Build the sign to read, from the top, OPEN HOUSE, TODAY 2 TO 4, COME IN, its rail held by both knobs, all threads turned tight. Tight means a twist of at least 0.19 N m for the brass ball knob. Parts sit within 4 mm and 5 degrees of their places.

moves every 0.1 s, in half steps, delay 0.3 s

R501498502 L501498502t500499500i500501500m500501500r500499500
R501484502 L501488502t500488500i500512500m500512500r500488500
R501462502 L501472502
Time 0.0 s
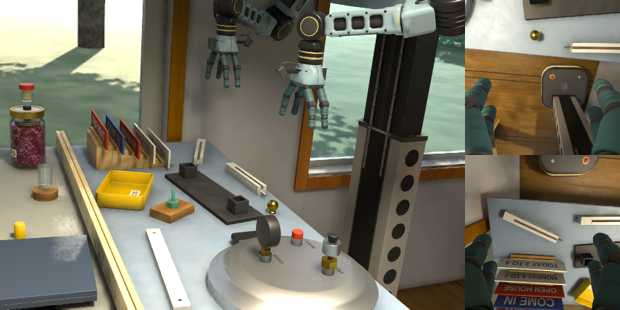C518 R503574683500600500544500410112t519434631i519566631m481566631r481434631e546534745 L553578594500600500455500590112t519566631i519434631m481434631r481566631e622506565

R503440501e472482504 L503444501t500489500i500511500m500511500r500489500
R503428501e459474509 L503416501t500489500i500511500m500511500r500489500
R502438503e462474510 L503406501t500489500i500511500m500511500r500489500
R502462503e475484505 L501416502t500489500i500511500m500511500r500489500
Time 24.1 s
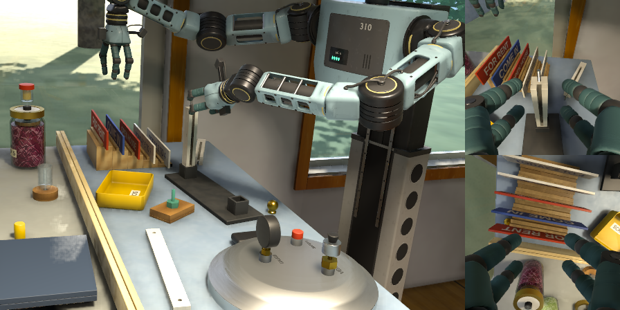C518 R426571659500600499547500412047t519469631i519532632m481532632r481468632e493540689 L491580617454544577586503550044t518530631i519470631m481470631r481530631e586554540

R504498500500630500500t500497501i500502501m500503501r500498501 L615460432469530486500
R504498500500616500500i500508502r500492502 L618460433469530486500
R506500499500596500500 L618462433470530487500
R513502502501566502500m500503500 L619462434468530488500
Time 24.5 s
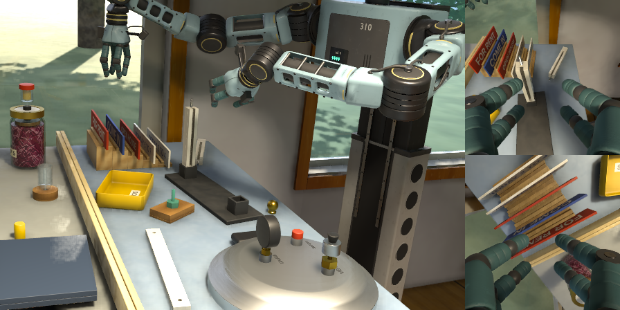C518 R426571659500600500476500403025t519479629i519520629m481520629r481480629e493542687 L507572607466556575592503539043t518530631i519470631m481470631r481530631e594545529

R527506503504540502500e508518523 L619462434469530490500
R550516506507528505500e517526555 L620462436467530491500
R575524510511528507500e529534580 L620462436468530493500
R602536513515532510500e539534597 L623464437468528493500
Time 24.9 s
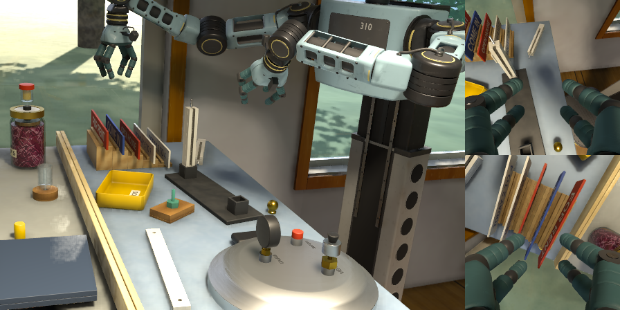C518 R426572659500600500428500431039t519472631i519527631m481528631r481473631e493543686 L526566596481570569597503525043t518530631i519470631m481470631r481530631e603537522

R621542514518536511500e544516606 L621464438469528495500
R632546514519538510500e544490606 L613468445470526496500
R637548514521540509500e538464596 L599470451473522497500
R640552515522542506500e533454578 L576478464480518498500
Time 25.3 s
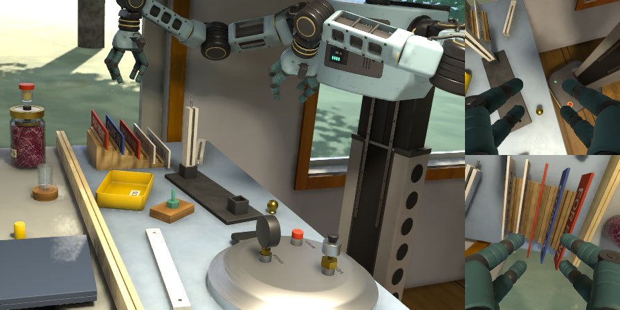C518 R436575660496600505417499444040t519472631i519528631m481528631r481472631e497548697 L544561586493582557600502509043t518530631i519470631m481470631r481530631e614530517

R638554516523542503500e526458559 L552484475486512496500
R634554518522542502500 L531492485492508498500
R629558516522542502500
R615568515521538500500
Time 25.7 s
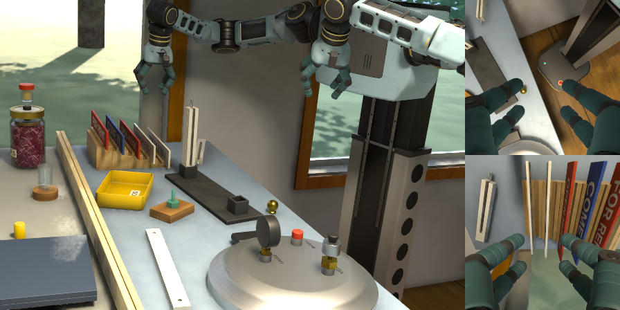C518 R456582663491598518407498464040t519472631i519528631m481528631r481472631e504545714 L561556578500589545600501497043t518530631i519470631m481470631r481530631e625526515

R597582513518532499500
R577602509513524499500
R560616507511518499500
R545618506509514500500
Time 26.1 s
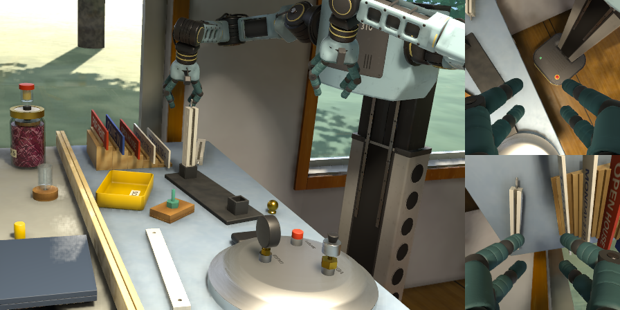C518 R476592666494595532401499486040t519472631i519528631m481528631r481472631e507542719 L564555576502591542600500494043t518530631i519470631m481470631r481530631e627525515

R534610504506510499500
R525586504
R517560502500504500500
R510532501
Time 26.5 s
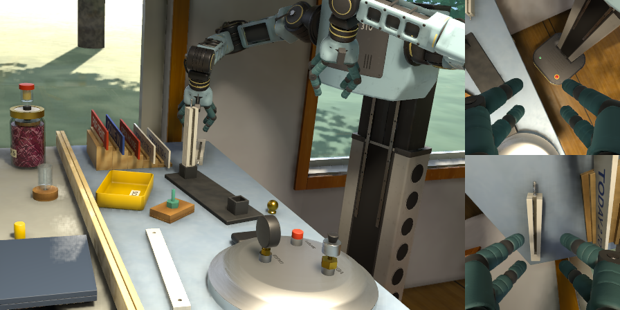C518 R486609667499592539400500498040t519472631i519528631m481528631r481472631e509548718 L564555576502591542600500494043t518530631i519470631m481470631r481530631e627525515

hold
R503504501
hold
hold
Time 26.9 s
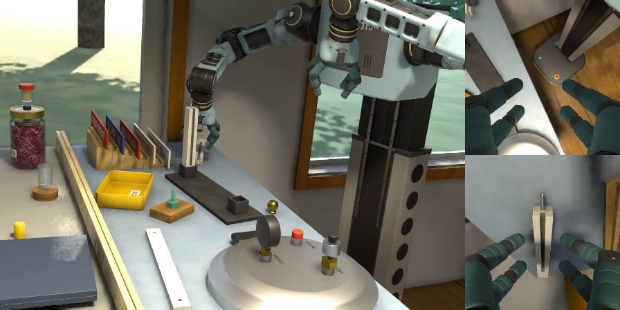C518 R489621668501591541400500501040t519472631i519528631m481528631r481472631e510553717 L564555576502591542600500494043t518530631i519470631m481470631r481530631e627525515

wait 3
R500500500
hold
hold
R501498502
hold
